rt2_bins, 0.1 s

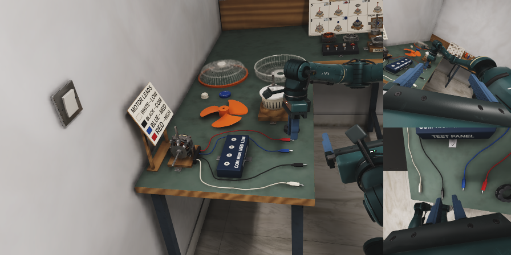R 434 -280 105, 9 17 -98, 12 -98 -16, 24. L 358 81 347, -6 -99 -8, -97 4 23, 110. Base. Camera 567 686 781, 16 -83 -53, -98 -9 -16

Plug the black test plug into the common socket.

0 128 130 124 124 142 124 198 128 128 128 128 128 128 0 128 128 128
